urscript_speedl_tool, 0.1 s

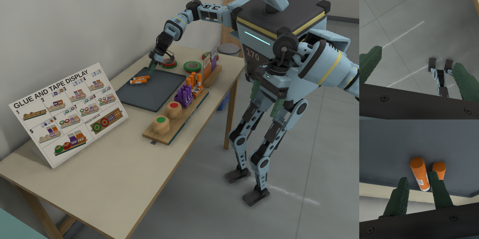R -197 771 1395, -49 86 -12, 26 1 -97, 32. L 276 547 735, -18 98 -10, -35 3 93, 110. Base. Camera 833, -2 64 77, 100 3 0

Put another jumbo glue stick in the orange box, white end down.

speedl(in_tool([-0.012, 0.002, 0.033, -0.01, -0.42, 0.01]), a=5) # right
rq_move(180) # right
speedl(in_tool([0.000, 0.000, 0.000, 0.00, 0.00, 0.00]), a=5) # left
rq_move(1) # left
set_base([0.000, 0.000, 0.00])
